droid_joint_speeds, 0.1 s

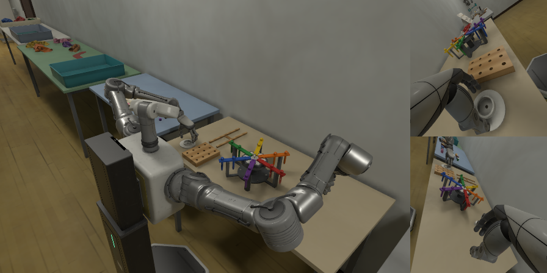R joints 63 115 -49 104 137 -71 -40, 474 -518 248, 0 0 -100, 64 77 0, 34, tips 14 26 134, 26 76 135, 7 75 136, -11 43 71. L joints 91 100 -100 126 124 -41 -44, 486 356 45, 0 0 -100, -35 94 0, 75, tips 11 -5 134, 26 -96 136, 7 -96 135, -11 -43 71. Torso joints 564. Base. Camera -362 -841 952, 54 66 -52, 77 -64 -1

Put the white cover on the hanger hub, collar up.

[0.00, 0.00, 0.00, 0.00, 0.00, 0.00, 0.00, 0.68, 0.000, 0.000, 0.000, 0.000, 0.000, 0.000, 0.000, 0.000, 0.000, 0.000, 0.000, 0.000, -0.15, -0.10, -0.04, -0.05, -0.06, 0.15, -0.07, 0.42, 0.000, -0.031, 0.000, 0.000, 0.034, 0.000, 0.000, 0.038, 0.000, 0.000, 0.000, 0.000, 0.000, 0.000, 0.000, 0.00]
